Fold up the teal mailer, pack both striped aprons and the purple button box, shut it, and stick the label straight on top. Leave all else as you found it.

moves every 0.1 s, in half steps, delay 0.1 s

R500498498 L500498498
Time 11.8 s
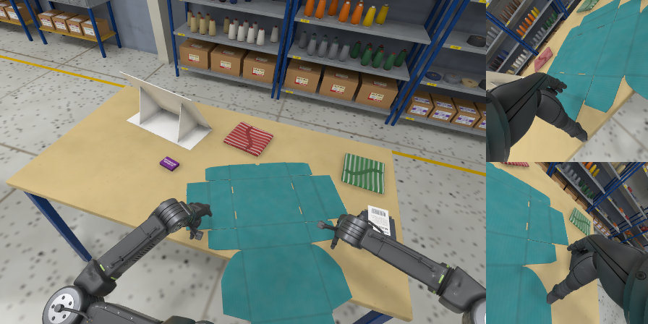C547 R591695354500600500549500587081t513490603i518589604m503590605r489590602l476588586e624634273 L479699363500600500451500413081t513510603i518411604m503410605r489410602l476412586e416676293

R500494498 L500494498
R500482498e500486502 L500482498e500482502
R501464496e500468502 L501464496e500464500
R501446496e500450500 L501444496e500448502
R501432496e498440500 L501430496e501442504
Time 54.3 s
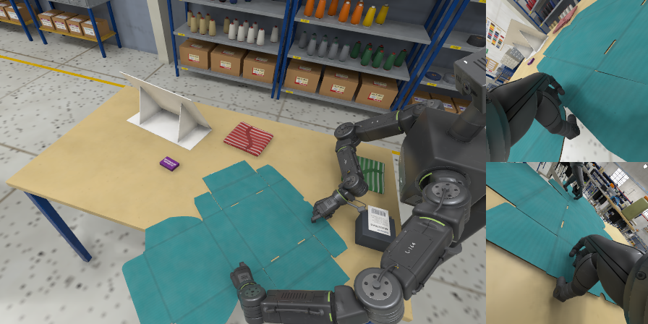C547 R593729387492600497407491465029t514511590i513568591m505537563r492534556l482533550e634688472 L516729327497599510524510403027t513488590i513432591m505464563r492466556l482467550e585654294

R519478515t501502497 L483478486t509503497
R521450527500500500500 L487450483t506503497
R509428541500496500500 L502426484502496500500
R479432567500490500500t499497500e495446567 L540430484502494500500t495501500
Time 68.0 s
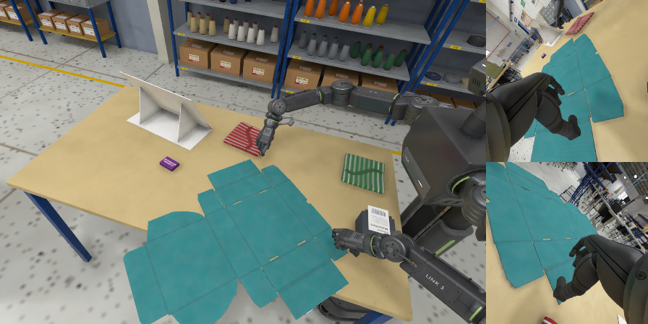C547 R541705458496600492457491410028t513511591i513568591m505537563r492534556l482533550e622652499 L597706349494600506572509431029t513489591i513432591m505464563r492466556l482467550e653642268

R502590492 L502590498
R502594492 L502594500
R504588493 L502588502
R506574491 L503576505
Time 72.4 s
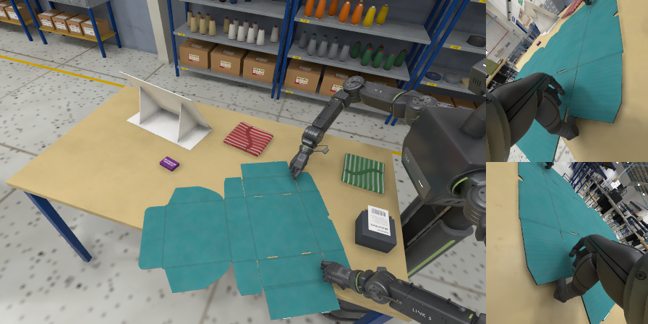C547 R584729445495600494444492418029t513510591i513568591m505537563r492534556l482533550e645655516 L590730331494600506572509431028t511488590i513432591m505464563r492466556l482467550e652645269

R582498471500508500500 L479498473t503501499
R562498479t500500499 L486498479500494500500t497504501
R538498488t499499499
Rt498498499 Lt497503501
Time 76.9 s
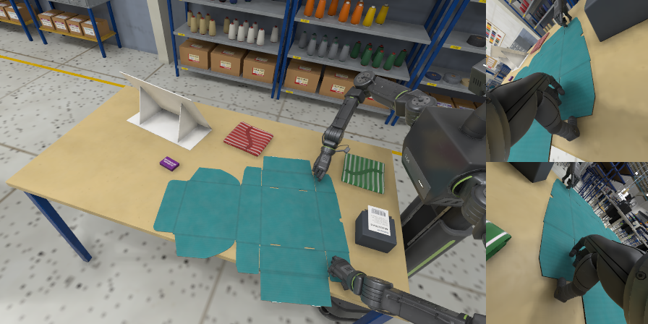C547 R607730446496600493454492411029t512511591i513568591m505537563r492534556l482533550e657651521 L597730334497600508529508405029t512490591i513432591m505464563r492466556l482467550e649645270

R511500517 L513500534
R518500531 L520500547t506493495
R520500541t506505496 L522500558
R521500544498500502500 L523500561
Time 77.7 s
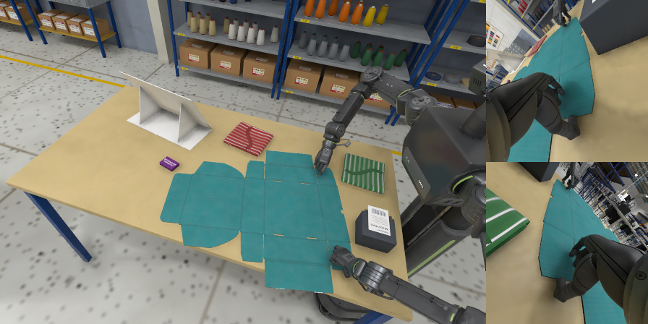C547 R612730457496600492455491411029t513510591i513568591m505537563r492534556l482533550e666646524 L602730345497600507529508405028t513489591i513432591m505464563r492466556l482467550e645646271

Rt506506495
hold
Lt505494494
hold
R501500494
R502500500 L500500502t506494494
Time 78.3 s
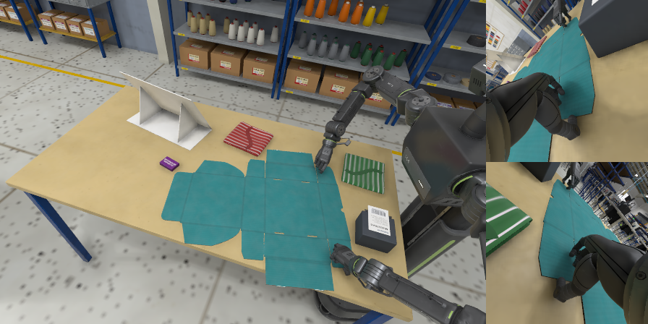C547 R612730458496600492455491411029t513510591i513568591m505537563r492534556l482533550e667646524 L602730346497600508529508405028t513489591i513432591m505464563r492466556l482467550e644646271

R499500506t505506494 L495500493
R490500510 L486500491
R477500509 L475498492
R468500507t502503496 L466498497t502498496
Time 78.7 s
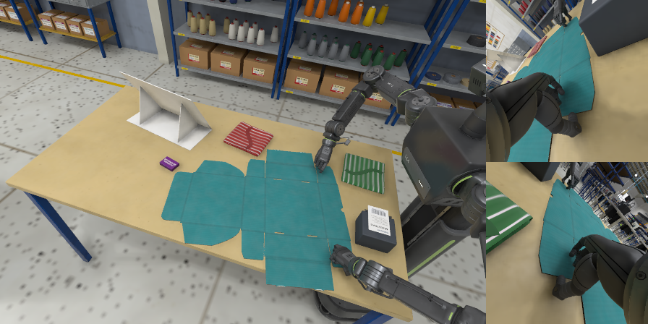C547 R611730460496600492455491411025t516514589i513568591m505537563r492534556l482533550e667646524 L601730345498600508529509405025t516485589i513432591m505464563r492466556l482467550e644646271

R464500506t501501496 L461500500t501500497e473500510
R466500505t500499497 L465502500
R475500503t499498498i499500501 L473500502t499502498i500501501
R484500497t499496498 L484500507t499503498
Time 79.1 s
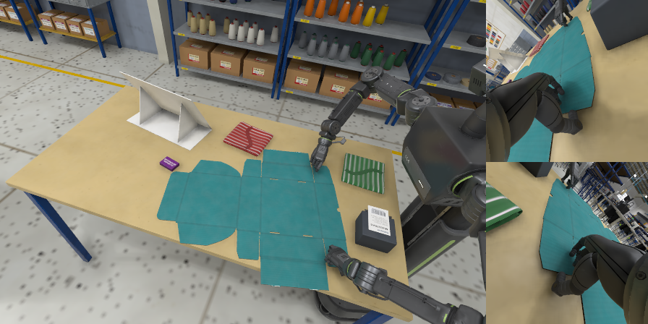C547 R606730461496600492455491411023t518517588i513568591m505537563r492534556l482533550e664647523 L596730344498600509529509405023t518484589i513432591m505464563r492466556l482467550e641646273

R492498492t498495499i499500501 L492498510t498504499
R495498485t497495498 L498498516t497505498
R498498481t496495498 L502498521t497505498
R500498484t497496498 Lt497504498
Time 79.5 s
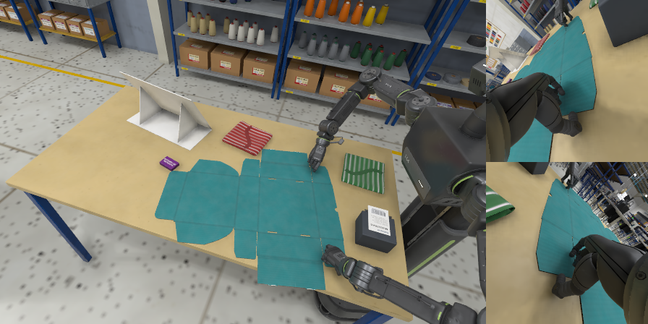C547 R605730459496600492454491411028t514512590i513568592m505537563r492534556l482533550e663648523 L595730346498600508529509405027t514488590i513433592m505464563r492466556l482467550e639646273

R499500487500500500500i500500499 L501500513
Lt499501497
R499502494 Lt500500497
Lt501499497
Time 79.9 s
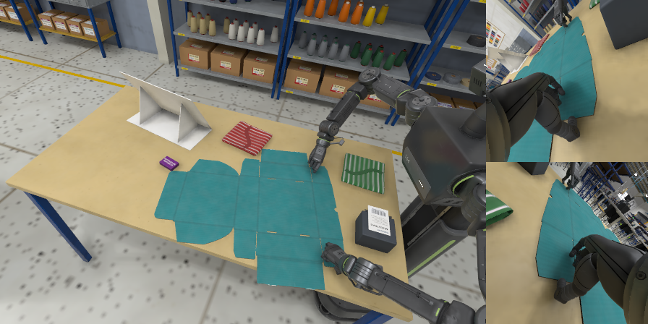C547 R604730458496600492455491411030t512509591i513568591m505537563r492534556l482533550e662648523 L595730347497600508529508405030t511491591i513433592m505464563r492466556l482467550e639646274

hold
Rt501501497
R501500496 L501500504t502498497
R501496496t502502497 L501496504t503498497
R501494496 L501494504
R501490496 L501490504t503497497
R501486496t502503497 L503486505
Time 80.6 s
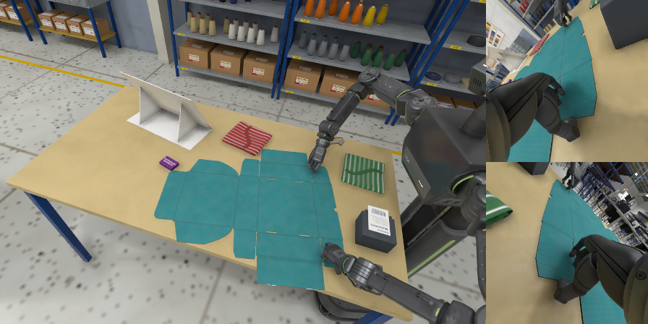C547 R604730458496600492455491411030t512509591i513568591m505537563r492534556l482533550e662648523 L594730347498600508529508405030t512491591i513433592m505464563r492466556l482467550e639646273

R501482496 L503482505
R501478494t503503497 L503478507t503497497
R500472492 L502472509t503497497
R501464488t503503497 L501464513502500500500
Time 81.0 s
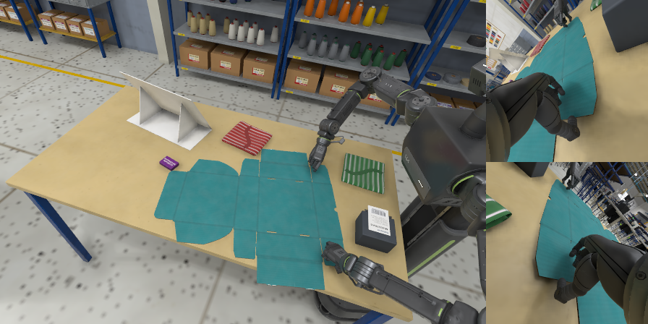C547 R604727458496600492455491411030t512510591i513568591m505537563r492534556l482533550e663646523 L594727347497600508529508405029t512490591i513433592m505464563r492466556l482467550e640645273

R502456482 L502456517t503497497
R501450478496500501500 L503448521504500501500
R500446471t503504497 L504444528506500501500t503496497
R499444467493500503500 L505444534508500502500t503496497
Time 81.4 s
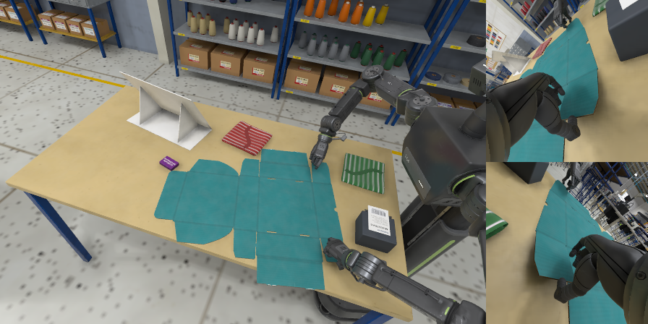C547 R604720457496600492455491411030t512510591i513568591m505537563r492534556l482533550e665644524 L595720348497600509528509405029t512490591i513433592m505464563r492466556l482467550e642643272

R498444465491502504500 L504444536510498502500
R499450477489502506500t504504497 L503452521512498503500
R501462496484502507500 L503462503516498503500
R505488522479500510500t503501498 L501486478521500507500
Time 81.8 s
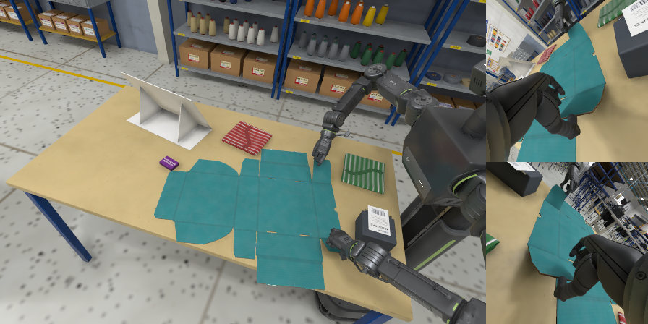C547 R604711452493599487455485412024t515515589i513568591m505537563r492534556l482533550e667643524 L595711353496599514529515405024t515485589i513433592m505464563r492466556l482467550e644642271

R509510543477500511500t499497500 L501510457525500508500t499503500
R513538554477500513500t497495501 L500538445527500508500t498504501
R508560557477502513500t497496501 L496560442527498508500t498504501
R505578544479502514500 L495576456523498509500
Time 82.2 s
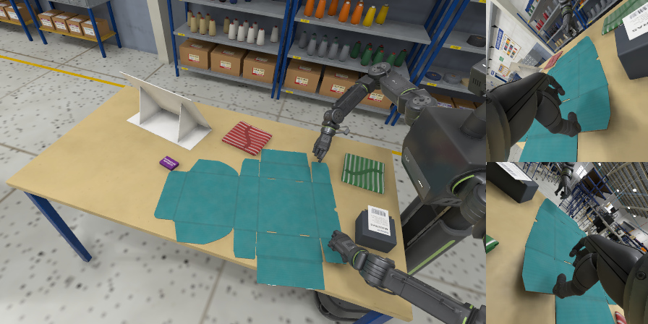C547 R605715459488596475457472414027t513512590i513568591m505537563r492534556l482533550e672642525 L595715346493596527527528408027t514488590i513433592m505464563r492466556l482467550e650643269

R500582527481502512500 L496580472521498509500
R501562513t500499500 L499562487
L501536496
hold
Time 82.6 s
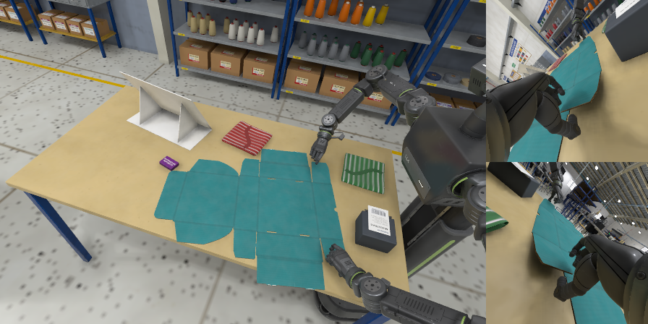C547 R605725462484593467457463417028t513511590i513568591m505537563r492534556l482533550e670646524 L594725343490593535527537411028t513489590i513433592m505464563r492466556l482467550e649648270

R502504500
hold
hold
R502502484 L505504515
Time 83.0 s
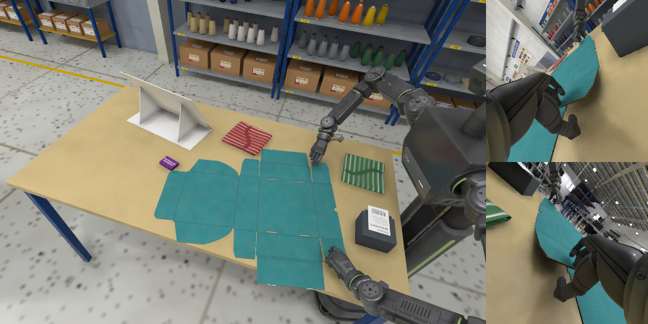C547 R605726462483593467458463417028t513511590i513568591m505537563r492534556l482533550e669647524 L594726343489593536527537411028t513489590i513433592m505464563r492466556l482467550e649648270

R503502470 L508504530
R501496457 L509498541e490516506
R500486455e494510499 L509486543e493510505
R497464456504500499500 L507464541496500499500e496496501
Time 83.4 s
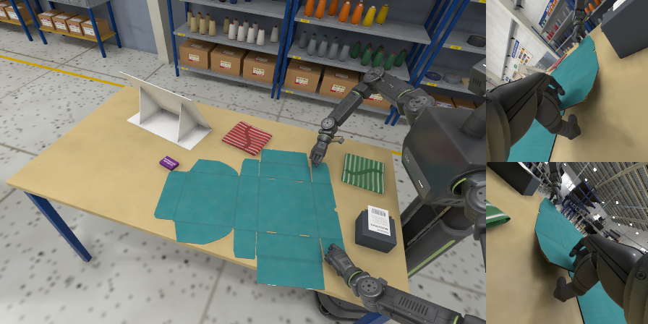C547 R605726458483593467458463417028t513511590i513568591m505537563r492534556l482533550e668648524 L595726347489593535527537411028t513489590i513433592m505464563r492466556l482467550e647650271

R499444457507500495500 L507444543492500498500
R497426450511500494500 L505426550489500495500
R495418439514500493500 L507418561485500495500
R493422421516500491500 L507422579483500494500
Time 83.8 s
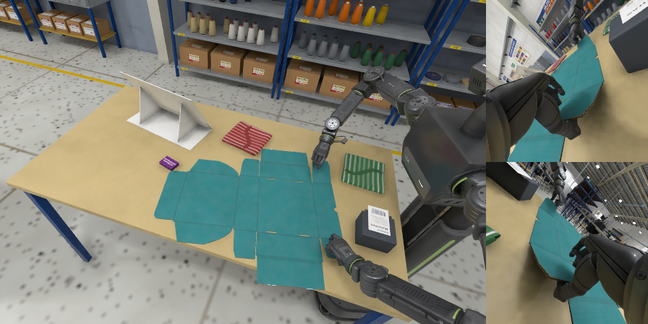C547 R605718451485595471457467416029t513511590i513568591m505537563r492534556l482533550e667645524 L596718354491594532527533410028t513489590i513433592m505464563r492466556l482467550e645646271

R490432406516500491500 L510432592481500494500t499500500
R489454393518502492500 L511454607480500496500
R487478384516502493500 L511478615482498496500
R485504382513504497500 L511506619486496499500
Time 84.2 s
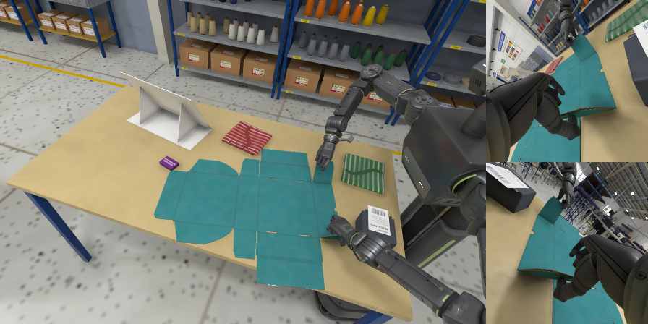C547 R604709437491597480457478413029t513511590i513568591m505537563r492534556l482533550e655645522 L597709368494597522527522406028t513489590i513433592m505464563r492466556l482467550e632642276

R487528384509504498500 L509528617492496498500e403554579
R490552397 L508552602e422568577
R492574414 L508574586500498500500t501499500
R493582437 L505582562
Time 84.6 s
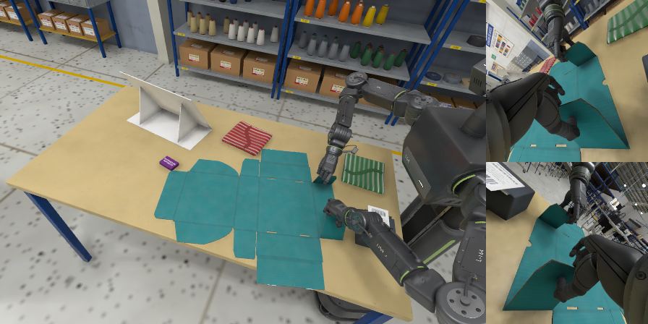C547 R602712420492599485456483412030t512510591i513568591m505539564r492534556l482533550e639655513 L599712385495599516528517405030t512490591i513433592m505462564r492466556l482467550e618650288

R495586460t501501500m500497498 L503586542t501499500m500501499
R498572473 L502572527m500501498
R503556484 L507556516m500500499
R505536487 L508536512i500497499
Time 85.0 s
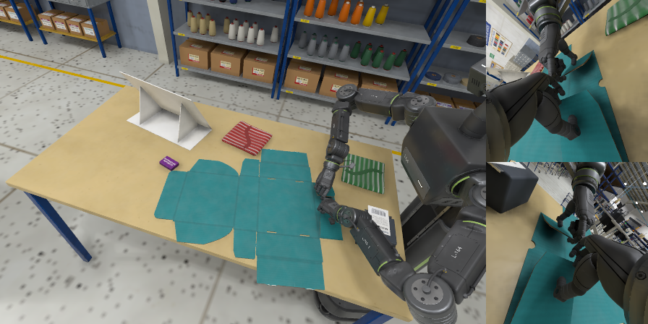C547 R600725414492599485455483413026t513511590i513564591m505536562r492534556l482533550e637664508 L598725392495599516529517406027t513489591i513436592m505463562r492466556l482467550e617661293

Rm500501500 Li499494499
Ri499507500 Lt501500500i499492499
Ri499508500 Li499490499
Ri499509500 Lt503501500i499489499
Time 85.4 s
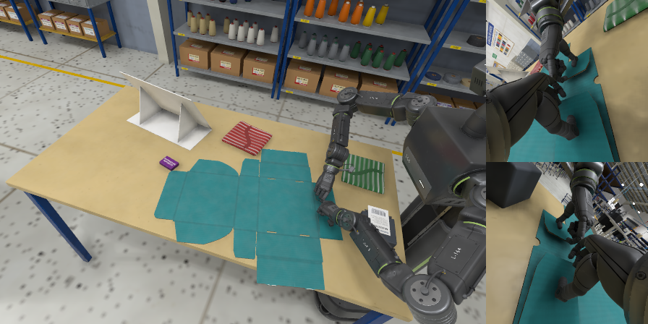C547 R601727413491598484454481413025t511512590i513563592m505537562r492534556l482533550e637665508 L599727392494598517529518406025t511488590i514438591m505463562r492466556l482467550e617662293

Rt502499500i499509499 Li499489499
R497504493t503498501i499509499 L498504510i499488499
R482468498i499510499 L484468507t503502501i499488499
R467426503 L467424503t503502501i499488499
R461384512t500499500i499509499 L458382497
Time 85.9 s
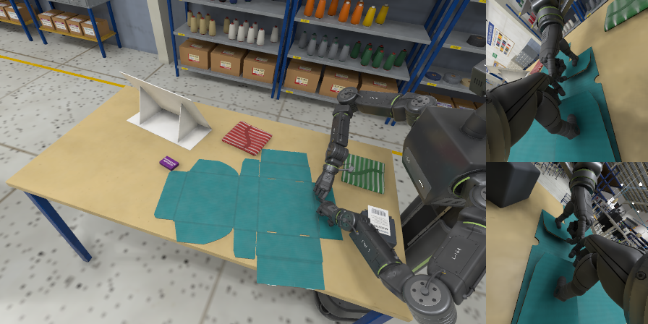C547 R599725414492598483454481413028t514511591i513566592m505537562r492534556l482533550e637663509 L597725392495598518530518406028t514489591i513433591m505463562r492466556l482467550e616659293

R465360521504498499500 L460358487i499491499e478378487
R472356533504500499500i500505499 L465356474t499500500i500494499
R471364547504504499500t499501500i500500499 L462364461496498499500t498500500i501500500
R455396564502516498500i500495501 L442394448498486500500i500507501
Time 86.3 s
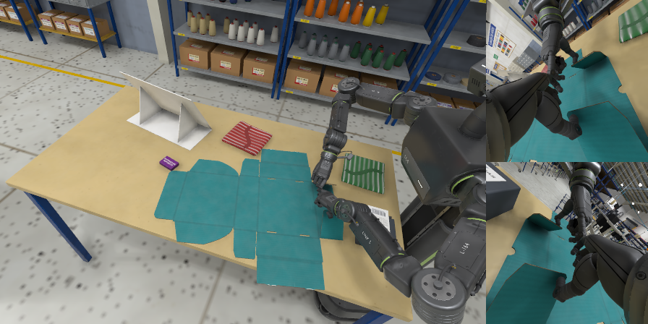C547 R593705417492598484454482413033t514510591i512575591m505537562r492534556l482533550e636649512 L591705390494598517529518406033t514490591i512424590m505463562r492466556l482467550e615642290

R432432577502528498500i500494501 L415430438498472500500i500508501
R408466590500538498500 L391464429498460498500
R392486597500546498500i500497500 L375486425498454498500
R385496602502550500500e507486506 L367496424498450500500i500501500e503494497
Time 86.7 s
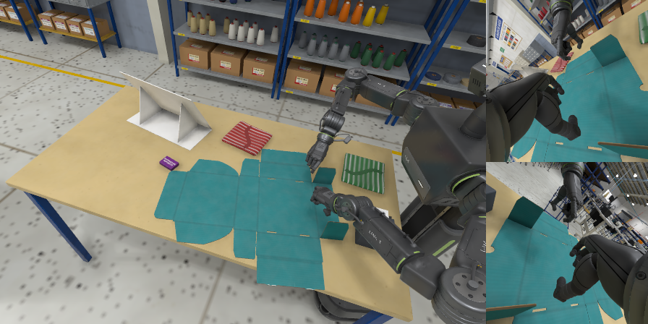C547 R583694428490599486442483420029t513511591i513569592m505537562r492534556l482533550e640644515 L578694380493599515542517411030t513490591i513432591m505463562r492466556l482467550e618636286

R385500604502550500500 L365500423498450500500e498496502
R385504604502548500500 L366504421498452502500e490496510
R387512604502544498500 L368512420498456500500
R391526605502534498500 L373524419498466500500
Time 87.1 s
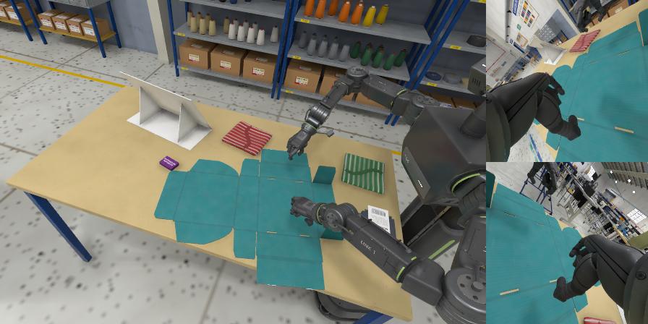C547 R565695444488599489424484438028t513511591i513568591m505537562r492534556l482533550e639643515 L557695368491599513563516424029t513490591i513432591m505463562r492466556l482467550e618635287

R395538606504524499500 L375538419496476499500
R401552607504514499500 L379552416496486499500
R403562606504508499500 L381560418496492499500
R403572595505504497500 L385572425496496499500
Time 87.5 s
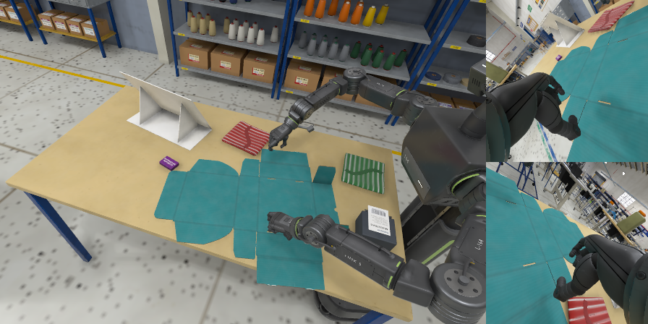C547 R546702462489599492416487448028t513511591i513568591m505537562r492534556l482533550e635645512 L536702354491599510573513433029t513490591i513432591m505463562r492466556l482467550e613639291

R405582579505502497500 L390580441496498499500
R409594551505500497500 L401594468495500497500
R421606525505500497500 L418606492495500497500
R443606506 L447608507
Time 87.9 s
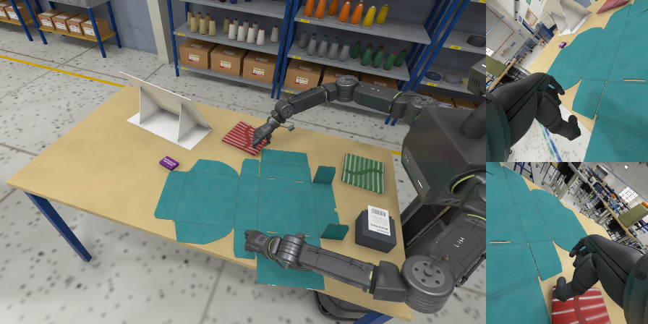C547 R533713472492599493415489448028t513511591i513568591m505537562r492534556l482533550e624654502 L521713347493599508573510433029t513490591i513432591m505463562r492466556l482467550e605652305

R470600495504502499500 L475602513
R490578492 L494580511498498502500
R500556490 L502556509
R503532488 L504532509
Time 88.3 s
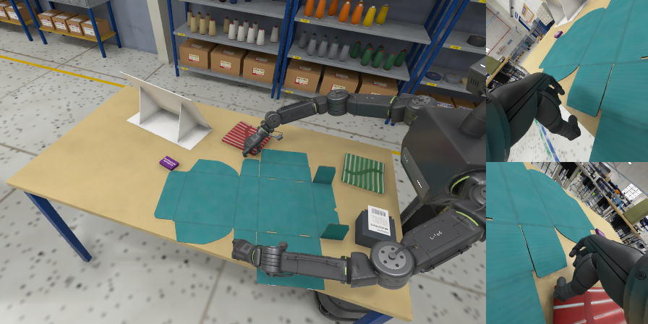C547 R527727472493600495415491448028t513511591i513568591m505537562r492534556l482533550e619662493 L515727349494600506573509433029t513490591i513432591m505463562r492466556l482467550e603661316

R501516486 L504516511
R500506482 L504506517
R501502478e490496488 L505500522
R502500480e490494492 Lt500499500
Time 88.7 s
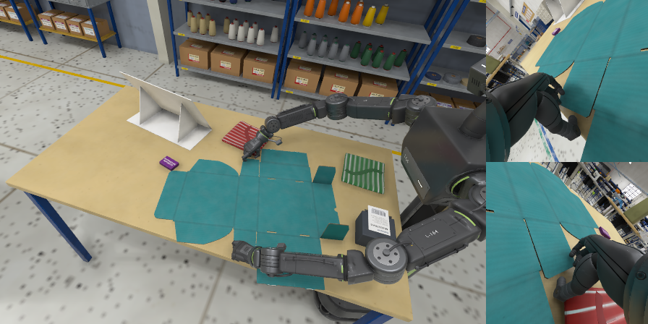C547 R527730470492600496415491448028t513511591i513568591m505537562r492534556l482533550e619663491 L515730350494600506574509433029t512489591i513432591m505463562r492466556l482467550e602662318

L506500511
Rt501500500
Rt503501500
Rt504501499 Lt503499499
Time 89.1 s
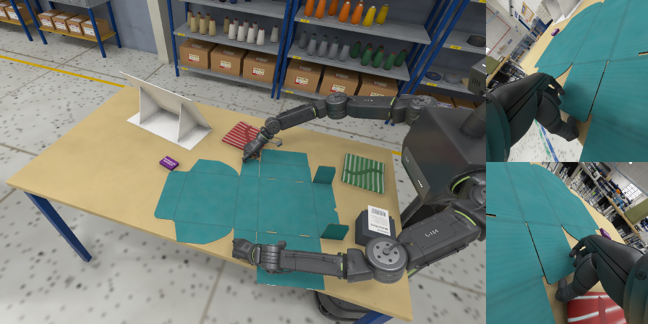C547 R527730468493600496415492448029t510510591i513568591m505537562r492534556l482533550e618662491 L516730352494600505573508433029t510489591i513432591m505463562r492466556l482467550e602662318

Lt504499499
hold
R501498496t505501499 L503496505t505499499
R501494496 L503494505t505498499
R501492496t506501499 L503492505t506498499
R501488494t506502499 L503488505
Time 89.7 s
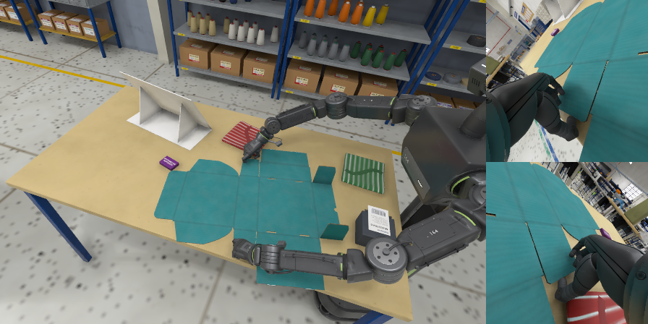C547 R527730468493600496415492448029t511510591i513568591m505537562r492534556l482533550e618662491 L516730352494600505573508433029t511489591i513432591m505463562r492466556l482467550e602662318

R503486495 L505484505t507499499e496488499
R504482493t506502499 L505482507e496484499
R502476492 L504476509t507499499
R502470490 L504470511t507499499
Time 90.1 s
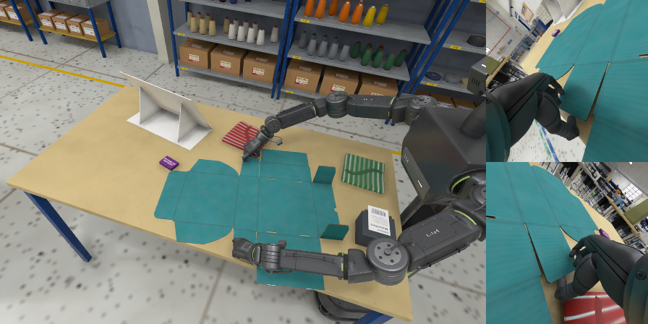C547 R527728468493600496415492448029t511511591i513568591m505537562r492534556l482533550e618661492 L516728352493600505573509433029t511489591i513432591m505463562r492466556l482467550e602660316

R501460486t507501499 L505462515
R500454482498500502500 L506454520502500500500t508499499
R499448475 L507448524503500503500
R500444471495500503500 L508444530
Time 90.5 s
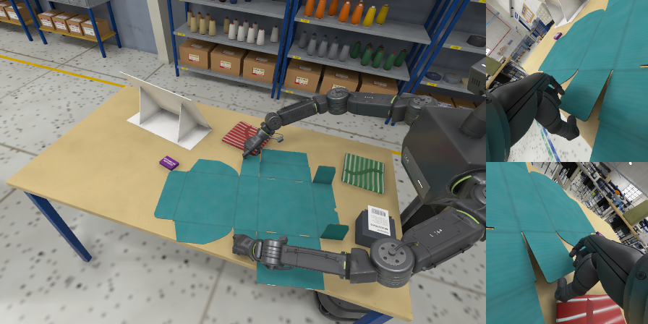C547 R527720467492600496415491448029t511511591i513568591m505537562r492534556l482533550e619657494 L516720353493600506573510432029t511489591i513432591m505463562r492466556l482467550e602656313

R500442463495502505500t508502498 L509442535505498503500
R498444463494502507500 L508444539507498506500t509499499
R501450476494502511500 L507450524510498508500
R503462495491500514500t508501499 L505462505512500511500t509500499
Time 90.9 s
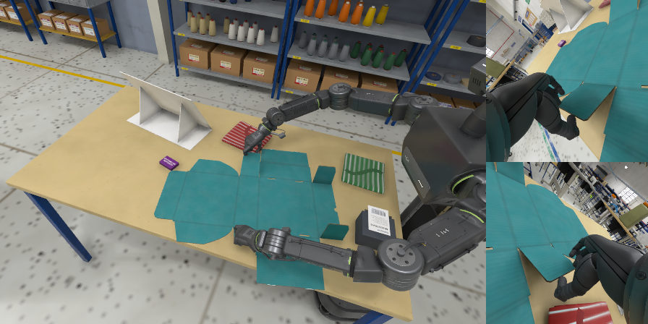C547 R527712463489599493415487448027t514513590i513568591m505537562r492534556l482533550e620653497 L516712357490599508573513433027t513488590i513432591m505463562r492466556l482467550e602651310

R506486520488500518500t506499499 L502488480515500514500
R509508543487500522500t498498500 L499508457518500518500t498501500
R513536554487500524500t494498501 L502536445518500520500t494501501
R512558556487500524500 L500558443520500521500t494501501
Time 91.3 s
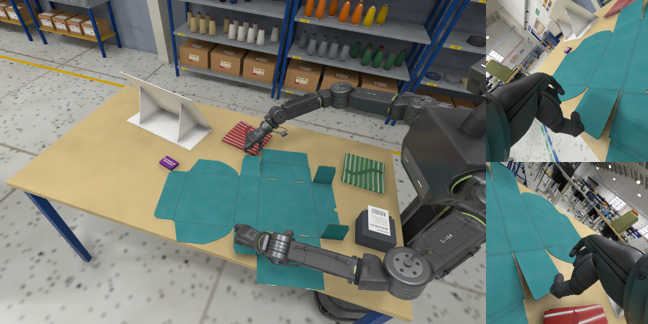C547 R527713468478596486418474449028t515512590i513568591m505537562r492534556l482533550e625656501 L516713352481596518571526434028t516488591i513432591m505463562r492466556l482467550e606655305

R509576541487502522500t496499500 L502576455517498518500t496501500
R507582524488502518500 L502582474515498516500
R506564510493502513500 L505564487510498512500
R505538503
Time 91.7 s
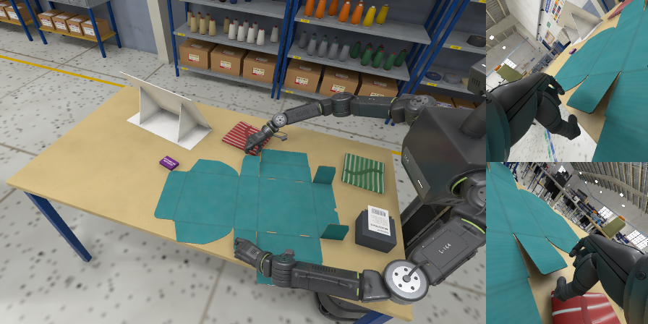C547 R527724472470593481420464451028t513511590i513568591m505537562r492534556l482533550e629669499 L515724348474593525569536437029t513489590i513432591m505463562r492466556l482467550e610668306

L505514497
R504504499500500502500
hold
R502500500
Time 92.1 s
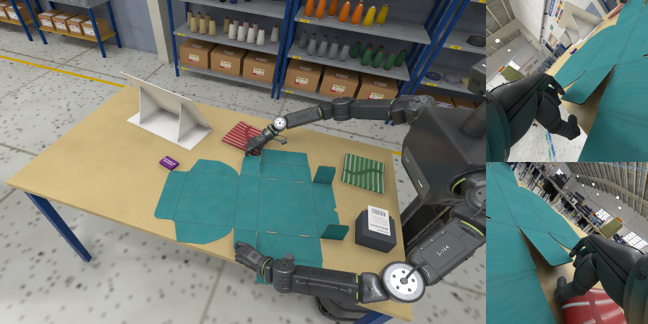C547 R528726472468593480421463452028t513512590i513568591m505537562r492534556l482533550e629671498 L516726348472593525568538437029t513489590i513432591m505463562r492466556l482467550e611670307

Rt500499500
hold
hold
hold
L504496501
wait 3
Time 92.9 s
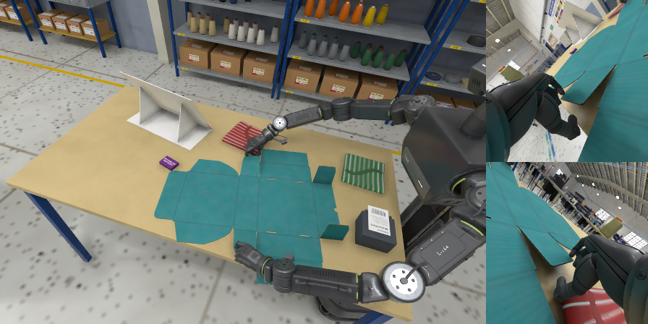C547 R528726472468593480421463452028t513511590i513568591m505537562r492534556l482533550e629671498 L516726348472593525568538438029t513489590i513432591m505463562r492466556l482467550e611670307

R497502485 L500500516e492496510
R494504472 L501502531e488496516
R493498459t499499500 L501496543e486490515
R493484456500500500500e482480496 L504486546498500498500
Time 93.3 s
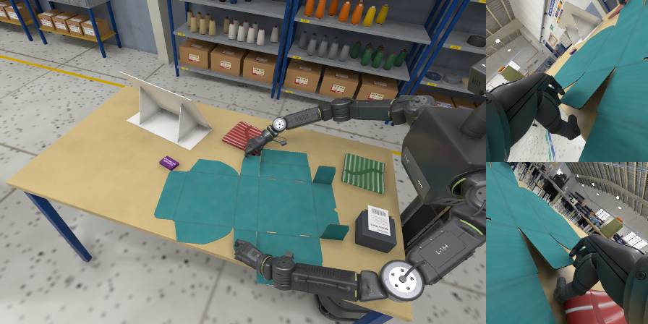C547 R527726469468593480421463452029t513511591i513568591m505537562r492534556l482533550e628671497 L515726352472593525568538437029t513489590i513432591m505463562r492466556l482467550e610669308

R495462456503500497500t500501500 L505462542497500497500
R497442456504500493500t500501500 L505442540495500495500
R497424450506500489500 L508424549492500490500
R497416440507500485500t501500500 L509418561490500488500
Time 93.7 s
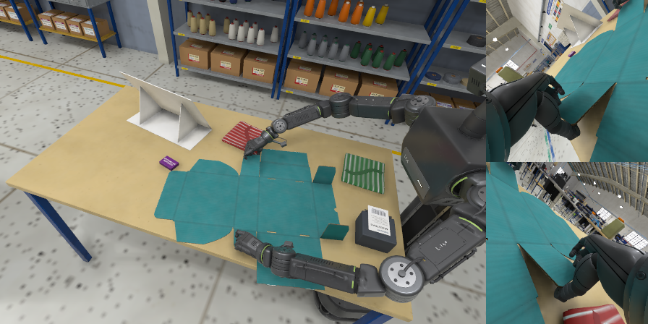C547 R526718461472594483420467451028t512511591i513568591m505537562r492534556l482533550e625663499 L516717359475594522569533436029t512489590i513432591m505463562r492466556l482467550e607661306

R495420421510500484500 L511422578487500485500
R492432408510500482500 L510432592487500485500t501500500
R491454393512500482500e438430445 L514454605485500484500e453416572
R489476385510502484500e437450431 L514476614487500487500t501500500e455436590
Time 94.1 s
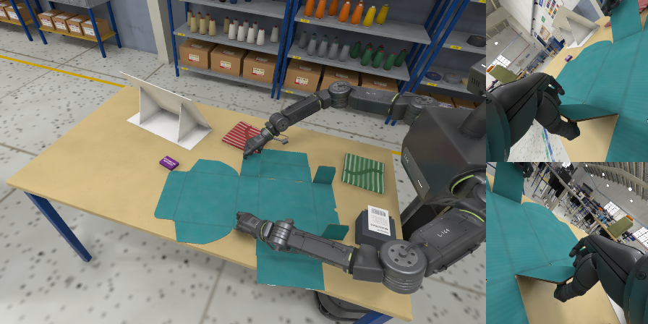C547 R524709447481597488417477449028t513511591i513568591m505537562r492534556l482533550e618649496 L517708373483597516572523434029t512489590i513432591m505463562r492466556l482467550e601647311

R489504381509502488500t501500500e440474419 L515504616488500489500
R491530385e449500417 L514530614
R490558397503500495500t505501500m500499500e457524415 L512556603t506498500m500501500
R491580412t509502500m500498500 L507580588
